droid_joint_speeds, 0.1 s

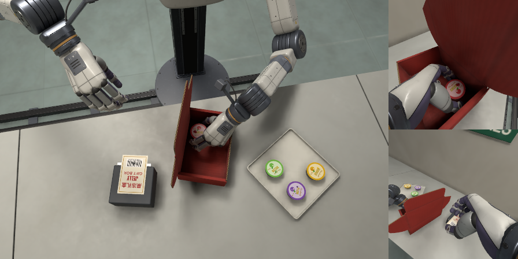R joints 90 73 -62 113 94 -67 39, 521 -257 305, 6 39 -92, 98 17 14, 32, tips 15 23 124, 21 71 125, 4 70 125, -13 71 121, -27 73 109. L joints 44 14 -43 87 63 -69 17, 550 -69 25, -33 -42 -85, -79 62 0, 64, tips 15 -7 124, 24 -86 125, 6 -86 125, -10 -40 66, -22 -40 58. Torso joints 660. Base. Camera 873 -140 883, -36 6 -93, 18 98 -1

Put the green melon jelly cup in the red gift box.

[0.00, 0.00, 0.00, 0.00, 0.00, 0.00, 0.00, 0.66, 0.000, 0.000, 0.000, 0.000, 0.000, 0.000, 0.000, 0.000, 0.000, 0.000, 0.000, 0.000, 0.000, 0.000, 0.000, 0.01, 0.00, 0.00, 0.01, 0.00, -0.02, 0.02, 0.33, 0.000, 0.000, 0.000, 0.000, 0.000, 0.000, 0.000, 0.000, 0.000, 0.000, 0.000, 0.000, 0.000, 0.000, 0.000, 0.000, 0.000, 0.000, 0.00]
